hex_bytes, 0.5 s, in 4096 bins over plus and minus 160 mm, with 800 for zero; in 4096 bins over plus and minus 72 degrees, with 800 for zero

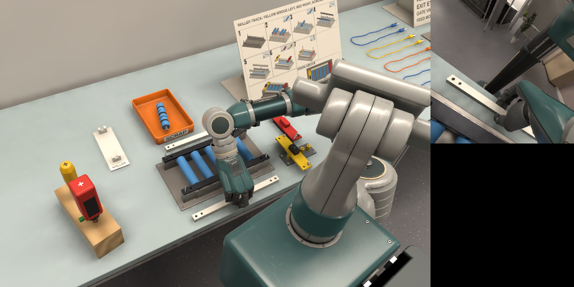R 108 849 557, 0 100 0, 51 0 -86, 13, tips 15 31 125, 24 59 126, 6 59 126, -10 40 66, -22 39 60. Base. Camera 865, 4 75 66, 100 -6 0

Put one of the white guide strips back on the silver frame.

7FF8016FD800800800FFF8228F17A97EA7917DF8017C17D08018017BF8128087BE800800800
